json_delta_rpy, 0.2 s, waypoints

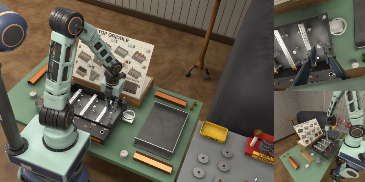R 346 -94 109, 1 0 -100, -2 -100 0, 24. Base. Camera -599 -496 1241, 69 20 -70, 35 -93 8

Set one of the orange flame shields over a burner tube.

{"arm": {"position": {"x": 10.3, "y": -15.7, "z": 23.0}, "rotation": {"roll": 0.2, "pitch": 0.5, "yaw": 7.9}, "grip": 0.45}, "base": {"forward": 0.0, "left": 0.2, "turn_left": 0.0}}
